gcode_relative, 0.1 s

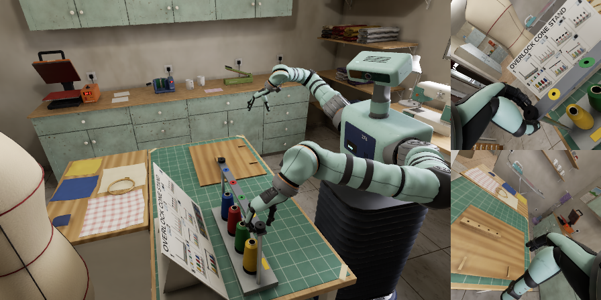R 399 -399 1142, 0 0 -100, 91 -42 0, 81, tips 13 -10 103, 18 89 104, 3 90 105. L 629 350 1119, -1 0 -100, -99 -13 1, 30, tips 13 -19 104, 20 -61 105, 5 -62 106. Base. Camera 791 816 1607, -15 -86 -48, -98 19 -4

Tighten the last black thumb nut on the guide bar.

T2 G91 G1 X0.4 Y0.0 Z0.6 A-0.2 B0.0 C11.3 S30.8
